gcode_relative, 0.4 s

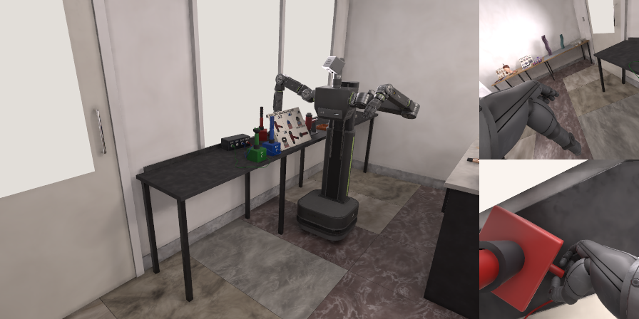R 187 -508 36, 81 21 -54, -45 -37 -82, 12, tips 14 22 90, 15 57 91, 6 36 62, -8 34 55, -18 33 49. L 379 350 351, 17 -30 -94, -98 -12 -14, 81, tips 13 10 103, 18 -89 104, 3 -90 105, -11 -90 102, -24 -88 86. Base. Camera 2250 989 743, -70 -63 -34, -66 75 -1

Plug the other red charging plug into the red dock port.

T1 G91 G1 X-28.1 Y-5.3 Z27.6 A-3.5 B-2.6 C1.4 S12.2
T1 M100 (little) 0.8 0.0 1.0
T2 G91 G1 X0.3 Y-0.2 Z-0.1
